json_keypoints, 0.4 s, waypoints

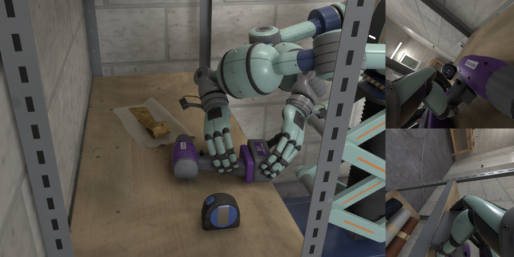R 501 263 30, 68 -8 -73, 13 99 1, 95, tips 15 -8 124, 21 102 125, 4 101 126, -11 102 122. L 605 273 32, -26 39 -88, -31 -90 -31, 37, tips 16 -18 124, 22 -68 125, 4 -71 125, -12 -75 122. Camera 803 1014 534, -15 -87 -47, -99 16 0
{"right": {"points": [420.3, 272.0, 117.9, 494.3, 206.0, 29.2, 508.6, 319.8, 30.8], "thumb": [15.4, -8.3, 124.1], "index": [21.3, 101.8, 125.3], "middle": [4.4, 101.1, 125.8], "ring": [-11.3, 101.7, 121.9]}, "left": {"points": [636.0, 225.9, 138.4, 596.3, 247.5, 23.7, 613.8, 298.6, 41.3], "thumb": [15.6, -17.8, 124.3], "index": [21.9, -67.9, 125.1], "middle": [3.9, -71.2, 124.8], "ring": [-12.2, -74.6, 121.7]}}

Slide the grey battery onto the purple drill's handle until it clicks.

{"right": {"points": [423.5, 276.9, 117.8, 498.3, 217.7, 29.5, 510.7, 316.6, 30.1], "thumb": [14.4, 34.7, 125.1], "index": [19.3, 78.9, 128.3], "middle": [5.7, 83.2, 125.7], "ring": [-11.3, 93.7, 122.9]}, "left": {"points": [635.0, 225.9, 140.2, 597.4, 253.5, 27.6, 610.1, 291.7, 40.7], "thumb": [20.1, -58.3, 110.1], "index": [20.4, -46.6, 117.9], "middle": [3.5, -60.5, 121.7], "ring": [-12.1, -70.2, 120.9]}}
